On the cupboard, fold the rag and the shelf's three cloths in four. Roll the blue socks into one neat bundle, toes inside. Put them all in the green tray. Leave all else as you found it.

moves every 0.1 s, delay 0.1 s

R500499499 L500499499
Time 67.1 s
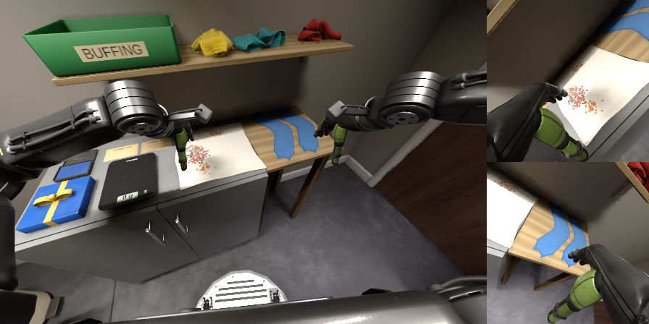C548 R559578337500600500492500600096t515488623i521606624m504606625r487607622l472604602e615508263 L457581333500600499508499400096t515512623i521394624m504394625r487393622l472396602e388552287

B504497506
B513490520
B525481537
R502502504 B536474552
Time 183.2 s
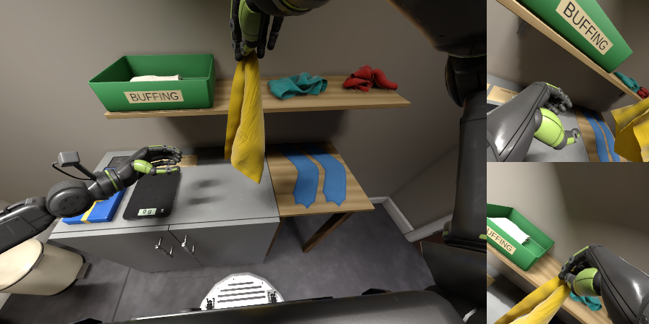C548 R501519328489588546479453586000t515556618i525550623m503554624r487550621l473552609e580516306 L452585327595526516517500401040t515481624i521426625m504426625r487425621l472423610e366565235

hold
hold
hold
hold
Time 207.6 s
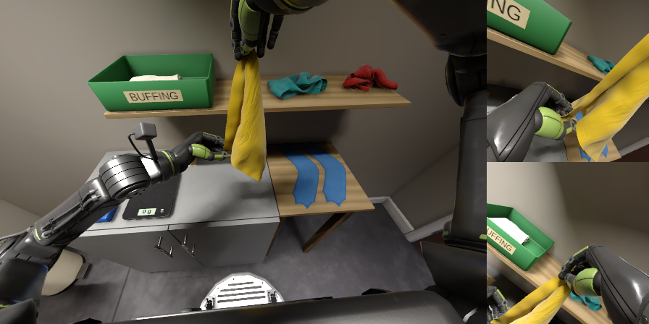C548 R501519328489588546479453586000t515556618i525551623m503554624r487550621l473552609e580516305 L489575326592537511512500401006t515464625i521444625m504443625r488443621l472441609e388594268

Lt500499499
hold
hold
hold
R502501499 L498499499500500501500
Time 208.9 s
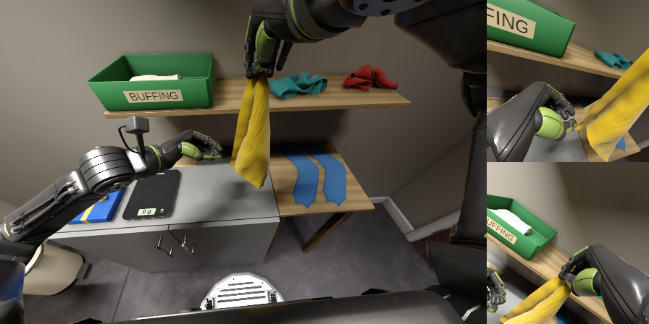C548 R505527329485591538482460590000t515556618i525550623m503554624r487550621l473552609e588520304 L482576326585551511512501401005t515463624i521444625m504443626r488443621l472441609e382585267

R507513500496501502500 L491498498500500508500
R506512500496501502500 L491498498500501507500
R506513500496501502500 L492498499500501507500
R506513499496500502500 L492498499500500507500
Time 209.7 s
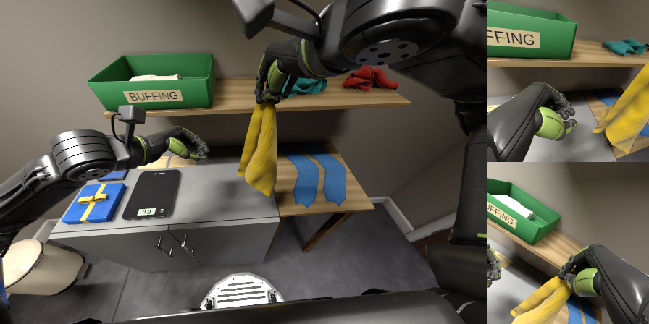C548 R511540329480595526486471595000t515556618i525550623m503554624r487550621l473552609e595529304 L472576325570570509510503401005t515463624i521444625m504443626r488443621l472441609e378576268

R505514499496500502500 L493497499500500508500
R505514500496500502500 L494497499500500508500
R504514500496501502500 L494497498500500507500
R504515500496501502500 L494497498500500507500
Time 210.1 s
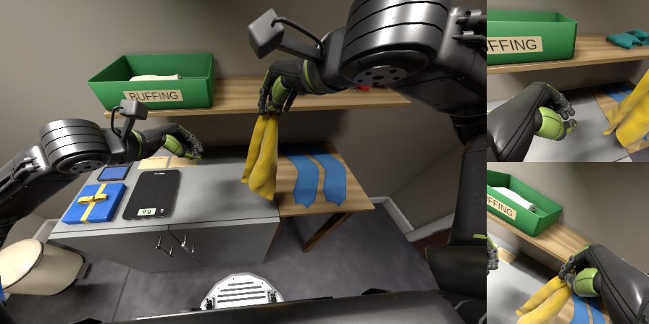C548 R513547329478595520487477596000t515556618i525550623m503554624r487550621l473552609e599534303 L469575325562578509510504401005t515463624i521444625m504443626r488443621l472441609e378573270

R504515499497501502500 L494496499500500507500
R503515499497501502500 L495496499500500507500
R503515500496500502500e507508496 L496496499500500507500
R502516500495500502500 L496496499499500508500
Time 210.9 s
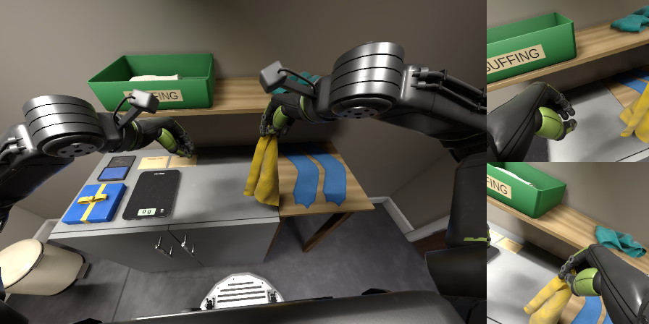C548 R515563329472596509491488599000t515556618i525550623m503554624r487550621l473552609e603545301 L463573325542590508509505401005t515463624i521444625m504443626r488443621l472441609e380566276

R501517499496501502500 L496495499500500508500
R501513499497500502500 L498495499500500506500
R501508499498500502500 L499497499500500504500
R501503499
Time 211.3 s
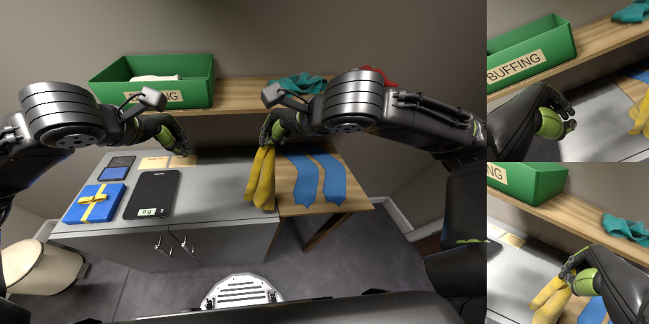C548 R515571329469595503492494599000t515556618i525550623m503554624r487550621l473552609e605550300 L461572325532594508508506400005t515463624i521444625m504443626r488443621l472441609e382563280

hold
hold
hold
hold
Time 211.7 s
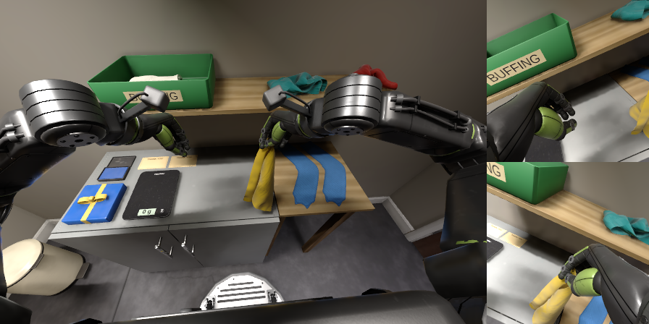C548 R515572330469595503492495600000t515556618i525550623m503554624r487550621l473552609e606551300 L461572325530595508508506400005t515463624i521444625m504443626r488443621l472441609e382563280

R499499499 L501498499
hold
L501499499
hold
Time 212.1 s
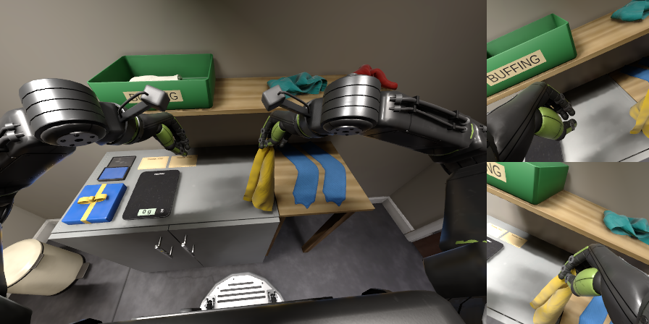C548 R515572330469595503492495600000t515556618i525550623m503554624r487550621l473552609e605551300 L461572325530595508508506400005t515463624i521444625m504443626r488443621l472441609e382563280

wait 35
R499497499 L500501498500500499500
R499496499501500499500 L501503498500500497500t500503500i500497500m500497500r500497500l500497500
R498493499 L501506499500500494500
R497491498502499499500 L501509499500500492500
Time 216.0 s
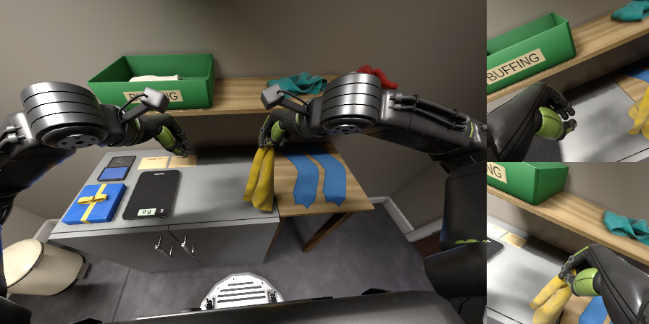C548 R514571330469595503492494599000t515556618i525550623m503554624r487550621l473552609e605551300 L461573325532594508508505400006t515464624i521443625m504443625r488442621l472440609e382564280

R496489498503499498500 L501511498501500490500
R495487498503500498500 L502513498501500488500t500503500i500497500m500497500r500497500l500497500
R494485498504499498500 L502516499501500486500i500497500
R494484498504499497500 L503518499501499484500
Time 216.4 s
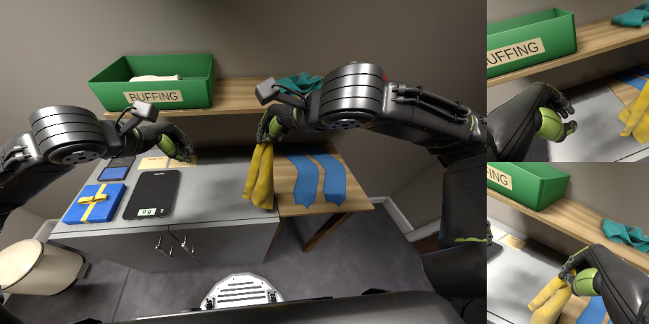C548 R513567329471596506491491599000t515556618i525550623m503554624r487550621l473552609e602548302 L462578325546589508509505400012t515467624i521440625m504440626r488439621l472437609e378569272

R494483498504499497500 L503519498501499483500
R494483498504499497500 L503519498501500483500t500503500i500497500m500497500r500497500l500497500
R494483498505499497500 L503520498501500483500
R494483498505499498500 L504521499500500483500e493506474
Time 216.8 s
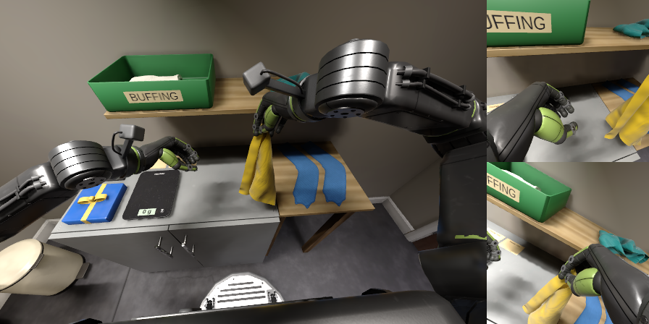C548 R510560329476596512488485598000t515556618i525550623m503554624r487550621l473552609e597543305 L465586325566574509510503401017t515469624i521437625m504437626r488436621l472434609e373576258

R494483498504499498500 L504520498500500484500
R495483498504499497500e491486503 L504518498501499485500t500503500i500497500m500497500r500497500l500497500
R496485498504499497500e492485501 L504517498501499486500
R496487497503499498500 L504516498501500487500
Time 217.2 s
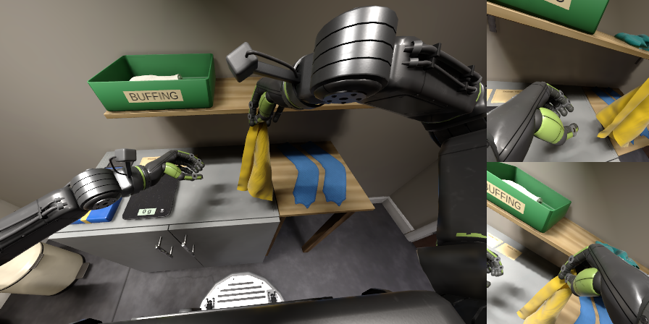C548 R507552329479596518486479597000t515556618i525551623m503554624r487550621l473552609e593537307 L467594324582556510511501401023t515472624i521434625m504434626r488433621l472432609e371579248

R496489498503499499500 L503513499501500489500
R497490499503499499500 L503511499500500491500t500503500i500497500m500497500r500497500l501497500
R499493499 L503507499500500494500
R500495499501500499500 L502504499500500496500l500498500
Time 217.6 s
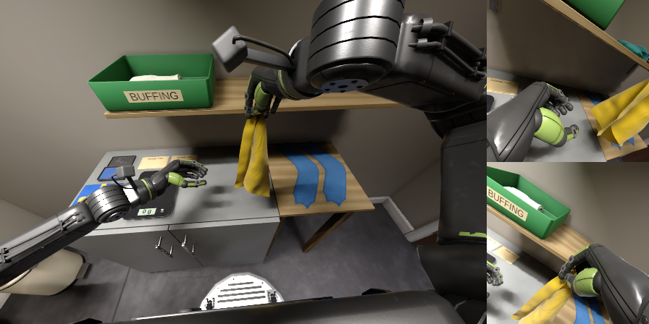C548 R506548329482596522484475595000t515556618i525551623m503554624r487550621l473552609e590533308 L468600324591541510511500401028t515475624i521432625m504431626r488431621l472429610e372584243

Li500499500
L501500499
R501499498
hold
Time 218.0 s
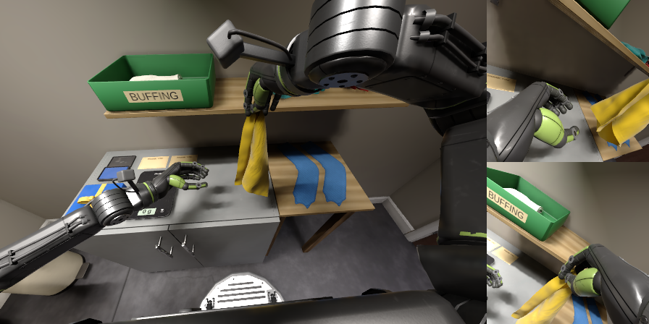C548 R505546329483596523484474595000t515556618i525551623m503554624r487550621l473552609e590532308 L469601324592537510511499401032t514476624i521429625m504429626r488429621l472427610e373585243

hold
hold
hold
L501498499
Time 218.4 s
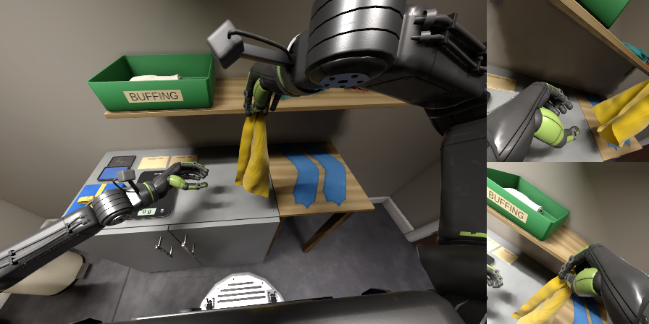C548 R505546329483596523484474595000t515556618i525551623m503554624r487550621l473552609e589532308 L469601324592537510511499401032t514477624i521429625m504429626r488429621l472427610e373585243

hold
hold
L501499499
hold
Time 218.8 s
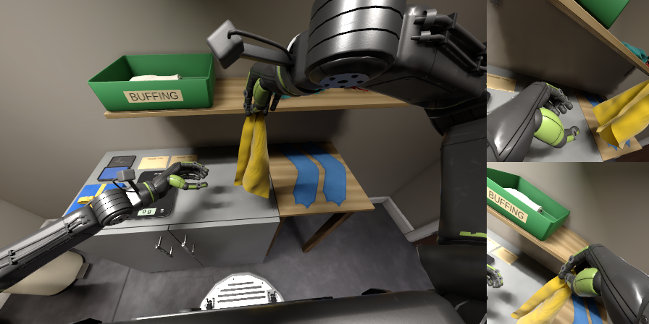C548 R505546329483596523484474595000t515556618i525551623m503554624r487550621l473552609e589532308 L469601324592537510511499401032t514477624i521429625m504429626r488429621l472427610e373585243

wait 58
L503499499
L506500498
L509501498
L512501498
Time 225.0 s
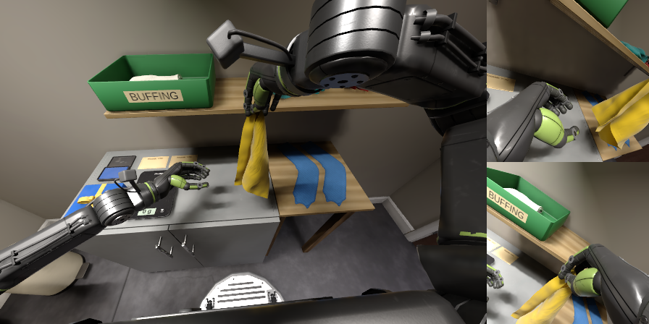C548 R505546329483596523484474595000t515556618i525551624m503554624r487550621l473552609e590532308 L470601324592537510511499401032t514477624i521429625m504429626r488429621l472427610e374586243

L515501497
L517501497
L518501497501500500500
L519501497
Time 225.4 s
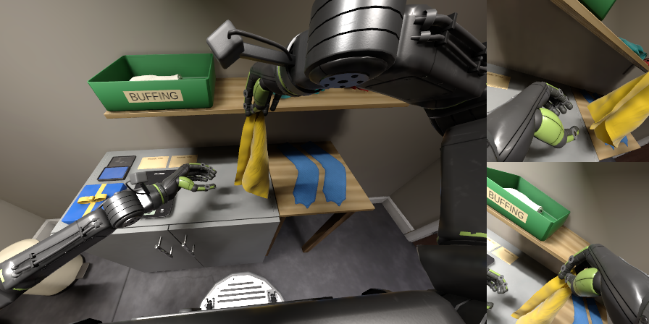C548 R505546329483596523484474595000t515556618i525551624m503554624r487550621l473552609e589532308 L476602323592537510511499401032t514477624i521429625m504429626r488428621l472427610e378593245

L519501498
L518501499
L519500500
L520499501
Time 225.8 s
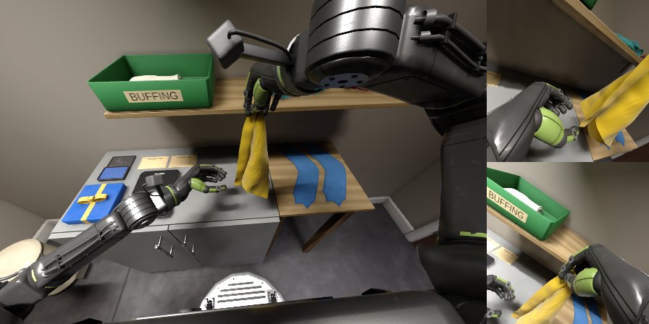C548 R505546329483596523484474595000t515556618i525551624m503554624r487550621l473552609e589532308 L483603323592537511511500401032t514477624i521429625m504429626r488428621l472427610e384602247

L521499501
L520500500m500501500r500503500l500502500
L516499500t501495499i500502499m500502499
R500499499 L511499500t501498500i500502500m500502500r500502500
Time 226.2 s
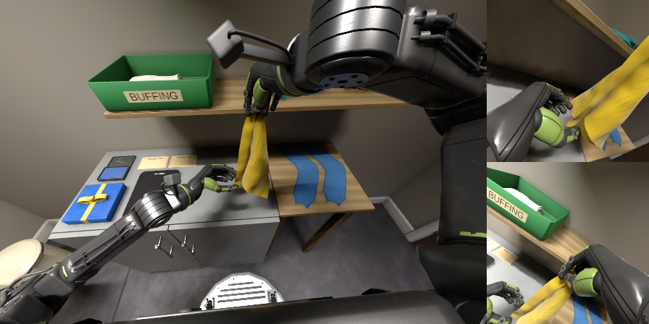C548 R505546329483596523484474595000t515556618i525551624m503554624r487550621l473552609e589532308 L492603324592537511512500401032t514477624i521429625m504429626r488429621l472427610e393609251

L505499499t501494499i500503500m500502499
L501499499t501488497i500506499m500504499
Lt500499500i500501500m500501500
Lt499506502i500498501m500499501
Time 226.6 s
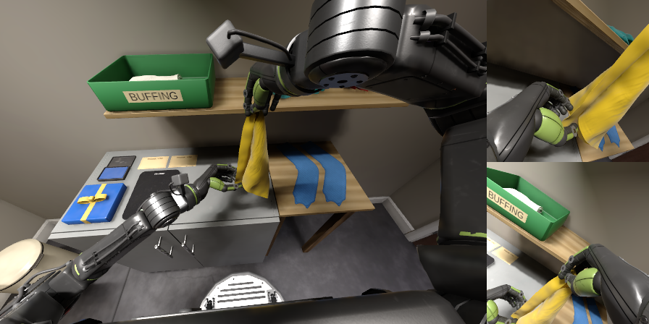C548 R505546329482596523484474595000t515556618i525551624m503554624r487550621l473552609e589532308 L495603324592537511512500401024t516471623i521432625m504432625r488431621l472429610e396611252

hold
hold
hold
hold
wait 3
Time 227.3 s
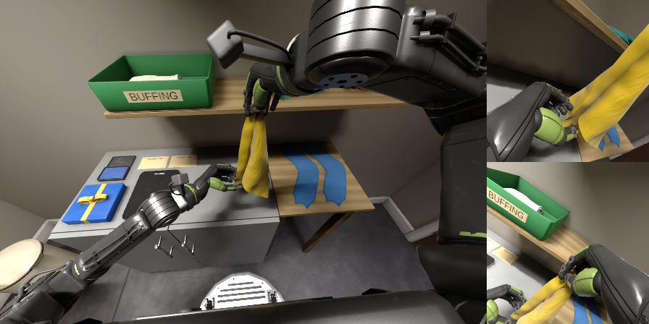C548 R505546329483596523484474595000t515556618i525551624m503554624r487550621l473552609e589532308 L495603324592537511512500401028t515475625i521432626m504432625r488431621l472429610e396611252

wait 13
Lt500494500i500506500m500505500r500505500l500505500
hold
Lt500494500i500506500m500506500r500505500l500506500
Lt500495500i500506500m500506500r500505500l500506500
Lt500495500i500506500m500506500r500505500l500506500
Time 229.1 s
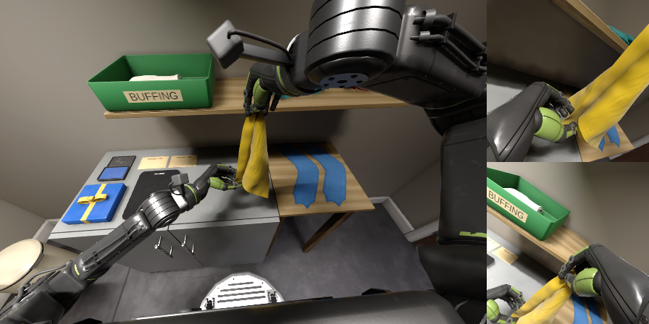C548 R505546329483596523484474595000t515556618i525551624m503554624r487550621l473552609e589532308 L495603324592537511512500401017t515469625i521438626m504437626r488436621l472434610e396611252

Lt500495500i500507500m500506500r500505500l501506500
Lt500495500i500507500m500506500r500505500l501506500
Lt500495500i500506500m500506500r500505500l500506500
Lt500494499i500507498m500506499r500505500l500506500
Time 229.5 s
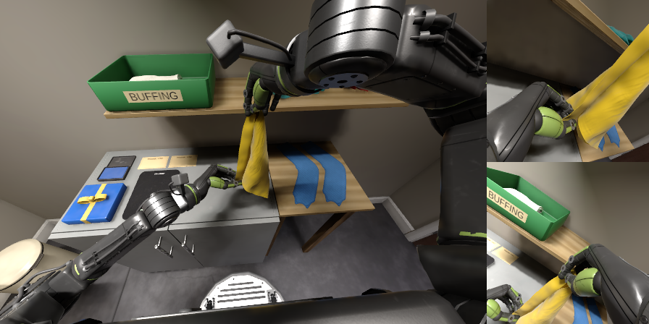C548 R505546329483596523484474595000t515556618i525551624m503554624r487550621l473552609e589532308 L495603324592537511512500401003t515463625i521445626m504445626r488443622l473442610e396611252

Lt500493499i500506498m500506499r500505500l500506499
Lt500494500i500503499m500503500r500506500l500505499
Lt502483494i499509497m501504498r500506500
Lt504470486i498516493m501508495
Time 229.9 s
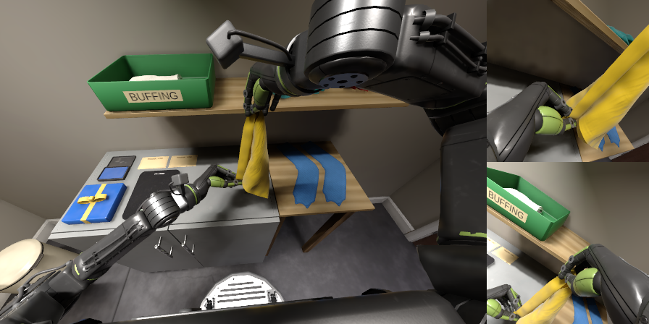C548 R505547329483596523484474595000t515556618i525551624m503554624r487550621l473552609e589532308 L495603324592537511512500401000t514461626i521450625m503449626r487450622l472450609e396611252

Lt505461479i497521490m501511494
L500500499
Li498521489
hold
